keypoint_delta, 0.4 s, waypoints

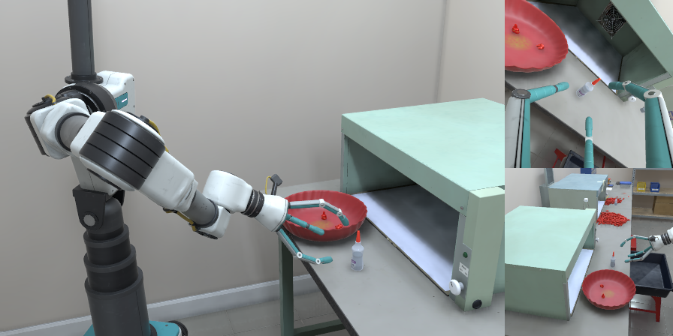R 159 587 1024, 83 53 19, 34 -21 -92, 91, tips 0 -52 199, 45 26 199, -45 26 199. Camera 685, -2 37 93, 100 4 0

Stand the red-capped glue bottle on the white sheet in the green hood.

R541531506505496484494504516t500509500i492496500m508496500
